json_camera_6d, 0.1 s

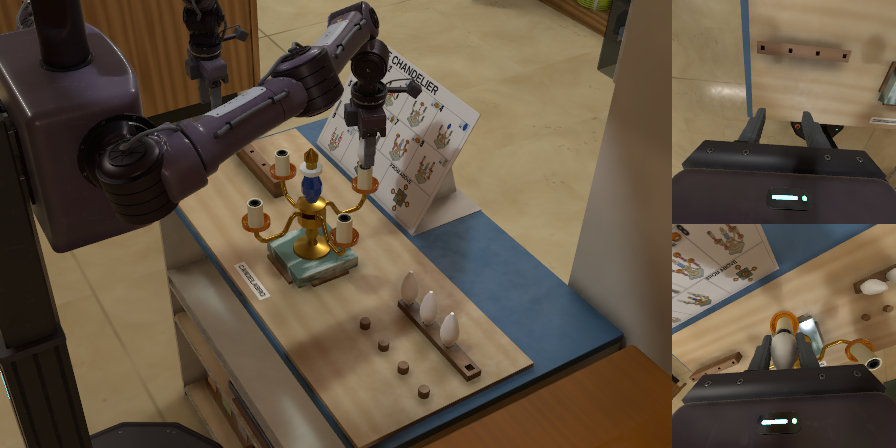R 61 -139 1759, -1 78 63, 18 62 -77, 33. L -276 -265 1948, -1 78 62, 51 54 -67, 52. Base. Camera 2022, 1 -78 -62
{"right": {"position": [0.061, -0.139, 1.759], "rotation": [0.984, -0.105, 0.145, 0.179, 0.618, -0.765], "gripper": 0.033}, "left": {"position": [-0.276, -0.265, 1.948], "rotation": [0.860, -0.310, 0.406, 0.511, 0.541, -0.668], "gripper": 0.052}, "base": [0.000, 0.000, 0.000]}

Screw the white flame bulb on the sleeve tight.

{"right": {"position": [0.059, -0.139, 1.759], "rotation": [0.996, -0.051, 0.078, 0.093, 0.624, -0.776], "gripper": 0.000}, "left": {"position": [-0.277, -0.265, 1.948], "rotation": [0.860, -0.310, 0.406, 0.511, 0.541, -0.669], "gripper": 0.052}, "base": [0.000, 0.000, 0.000]}
